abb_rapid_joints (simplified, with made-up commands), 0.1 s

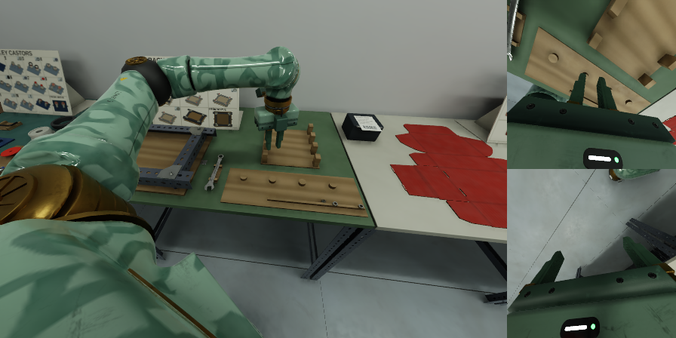R joints 41 122 -22 122 148 -99 47, 341 -457 208, 0 -1 -100, 0 100 -1, 110. L joints 111 54 -94 99 131 -112 -42, 536 295 120, 1 0 -100, 84 -54 1, 22. Torso joints 218. Base. Head 42 46. Camera 180 55 447, 51 47 -72, 67 -74 0
T_ROB_R: MoveAbsJ [40.7,121.7,-22.1,122.0,148.1,-99.1,46.9], v10, fine, tool0;
T_ROB_R: g_MoveTo 110.0;
T_ROB_L: MoveAbsJ [111.3,54.1,-93.6,99.0,131.0,-111.7,-41.5], v10, fine, tool0;
T_ROB_L: g_MoveTo 21.9;
Set_torso [218.2];
Set_base [0.0,0.0,0.0];
Set_head [42.4,45.8];

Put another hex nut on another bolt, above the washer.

T_ROB_R: MoveAbsJ [41.0,121.9,-22.2,122.0,148.5,-99.2,46.7], v20, fine, tool0;
T_ROB_L: MoveAbsJ [114.3,45.9,-97.5,97.2,131.8,-107.9,-30.2], v400, fine, tool0;
Set_torso [216.8];
Set_base [0.0,0.1,0.0];
Set_head [42.2,45.8];
